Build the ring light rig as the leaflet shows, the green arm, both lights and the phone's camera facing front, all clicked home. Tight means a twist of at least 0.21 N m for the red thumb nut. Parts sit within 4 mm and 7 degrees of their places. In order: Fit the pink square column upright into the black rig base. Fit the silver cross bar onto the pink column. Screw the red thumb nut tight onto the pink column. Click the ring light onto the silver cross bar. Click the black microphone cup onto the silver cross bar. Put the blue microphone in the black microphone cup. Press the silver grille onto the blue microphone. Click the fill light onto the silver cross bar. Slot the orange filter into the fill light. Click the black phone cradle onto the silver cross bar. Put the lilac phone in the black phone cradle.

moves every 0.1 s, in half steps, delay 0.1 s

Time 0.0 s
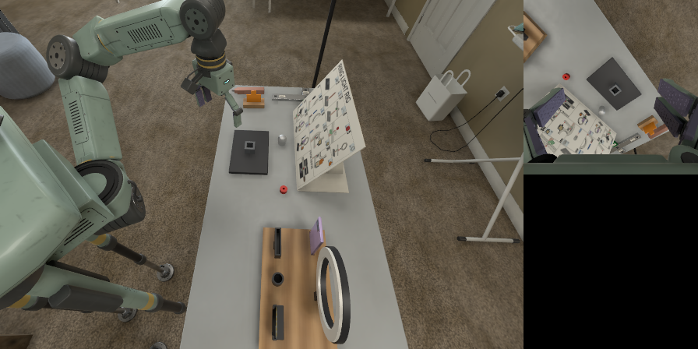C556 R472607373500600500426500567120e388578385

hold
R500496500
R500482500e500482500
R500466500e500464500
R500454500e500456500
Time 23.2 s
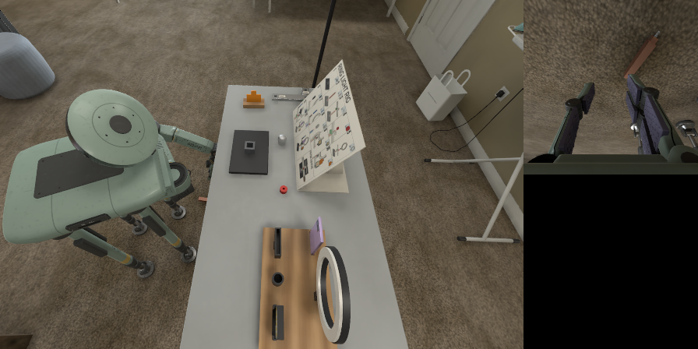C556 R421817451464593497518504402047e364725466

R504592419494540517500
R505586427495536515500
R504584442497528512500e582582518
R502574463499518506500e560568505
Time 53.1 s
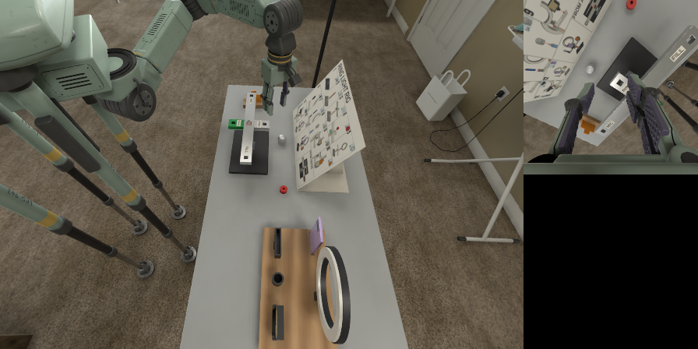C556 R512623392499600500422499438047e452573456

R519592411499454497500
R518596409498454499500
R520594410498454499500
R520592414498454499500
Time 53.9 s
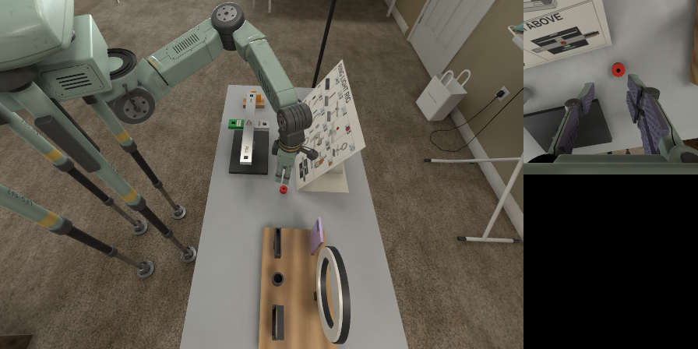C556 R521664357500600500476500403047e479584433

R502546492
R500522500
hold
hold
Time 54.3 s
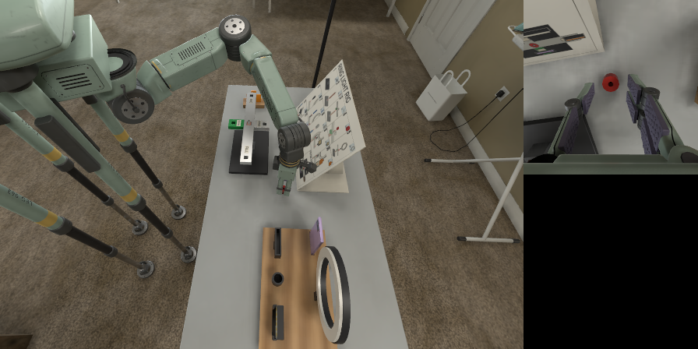C556 R521672355500600500479500402047e481587433

hold
R500514500
R500526500
R500532500
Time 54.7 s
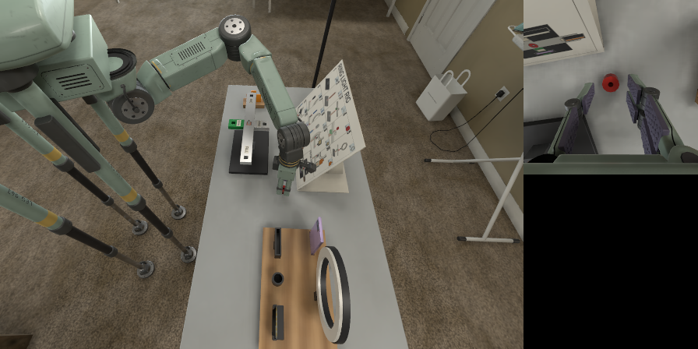C556 R521674355500600500479500402047e481589432

R500530500
R500518500
hold
hold
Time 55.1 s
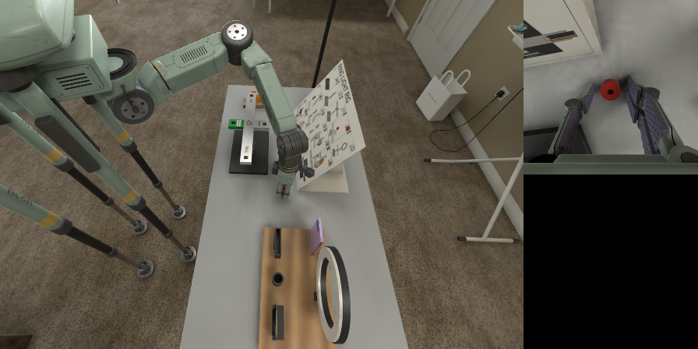C556 R521679355500600500479500402047e482591432

R500500500500500500460
R500500500500500500460
R500500500500500500460
R500500500500500500460
R500500500500500500466
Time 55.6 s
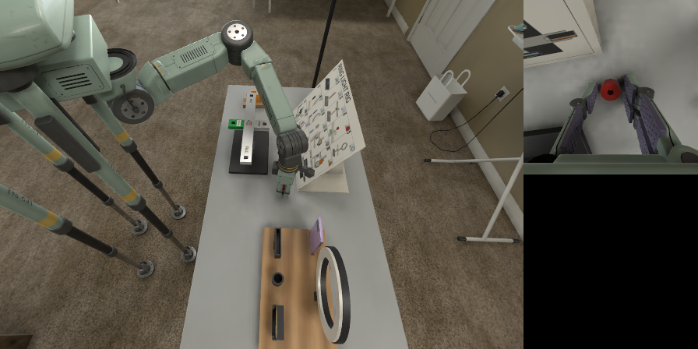C556 R521679355500600500479500402030e482591432

hold
hold
hold
hold
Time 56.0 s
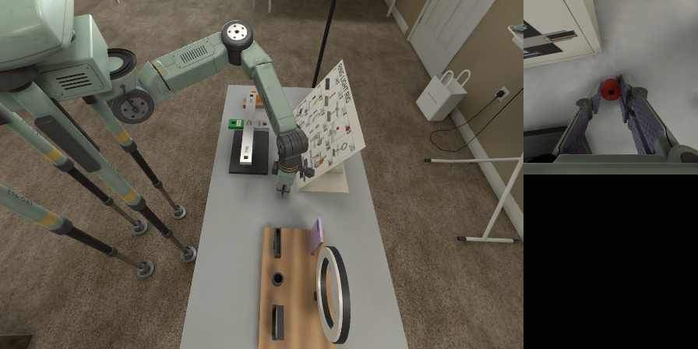C556 R521679355500600500479500402026e482591432

hold
hold
hold
R500484500
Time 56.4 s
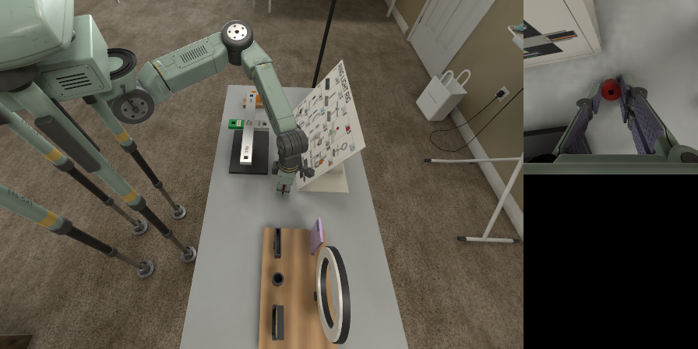C556 R521679355500600500479500402025e482591432

R499466502500498500500
R497442512500486500500
R491422522500470500500
R484406537500450500500
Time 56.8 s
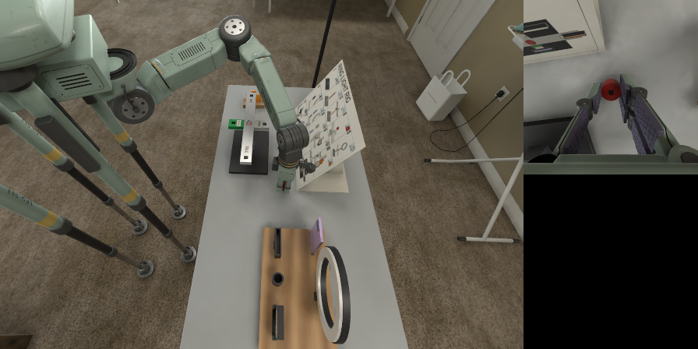C556 R521671356500600500483500401025e480587434

R481394548500434500500e449442540
R479392552499428502500e450468547
R478394554501426503500e457494548
R475402557501426503500e456498545
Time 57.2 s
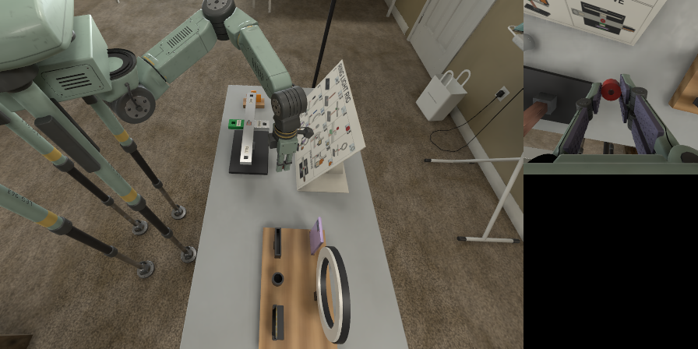C556 R516649365501600499529499404025e469576443

R466414559501426503500e449492544
R457428566501426503500e433474545
R448446570501426503500e427484549
R436468576501426503500e419504556
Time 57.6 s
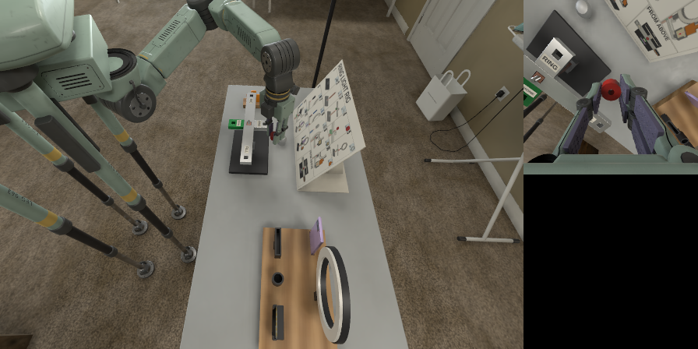C556 R509629379501600500576499435025e457573453

R426486582501426503500e403502557
R428506574499434502500e400500549
R440520560500448500500
R465530534501470503500
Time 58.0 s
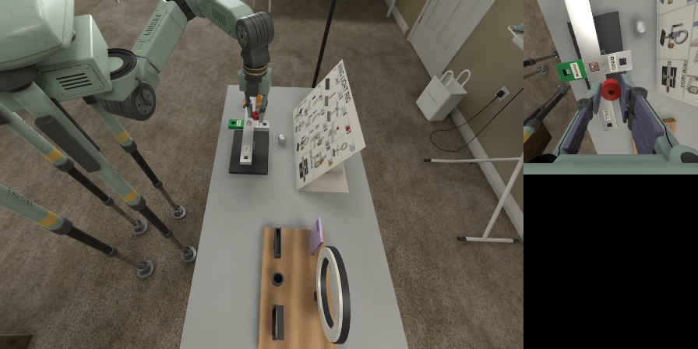C556 R492626397501600500599499487025e431573466

R488532514501488503500
R498522504
hold
hold
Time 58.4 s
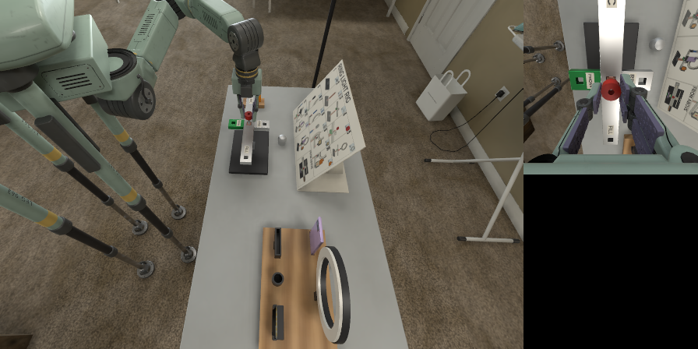C556 R489631400500600500600500497025e430574467

hold
R500508500
R500514500
R500518500
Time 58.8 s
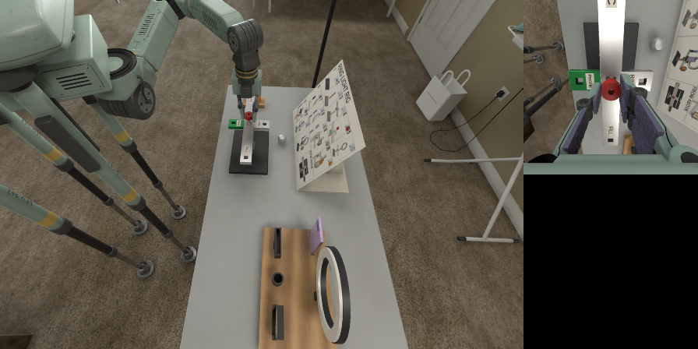C556 R489632400500600500600500496025e430575467

R500518500
R500518500
R500516500
R500510500
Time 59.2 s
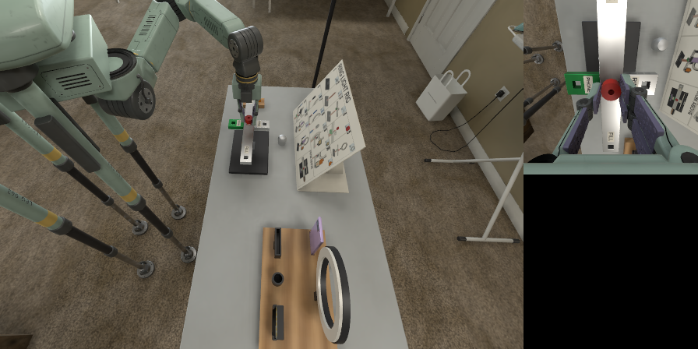C556 R489636400500600500600500496025e430576468

hold
R502504501
hold
R502504501500504500500
R502504501500518500500
